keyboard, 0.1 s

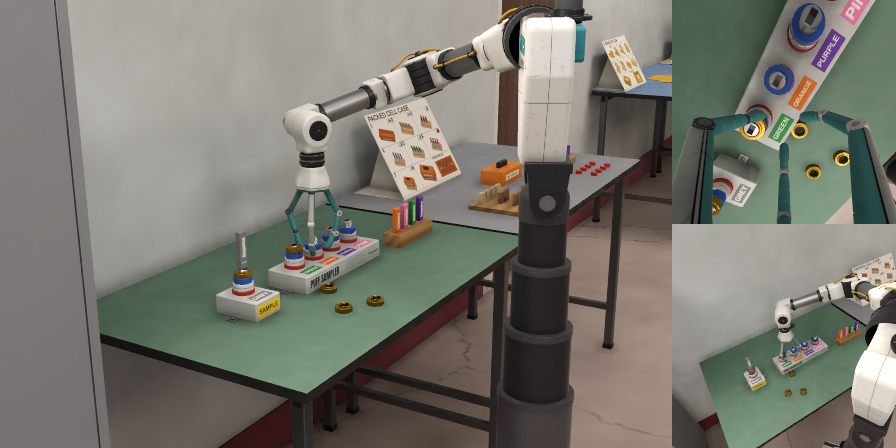R -65 698 2127, 0 100 0, 84 0 -55, 59, tips 0 -39 200, 30 17 199, -29 17 200. Base. Camera 795, 0 29 96, 100 2 0

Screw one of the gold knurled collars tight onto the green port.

> a9 s10 x5 thumb 0 1 0
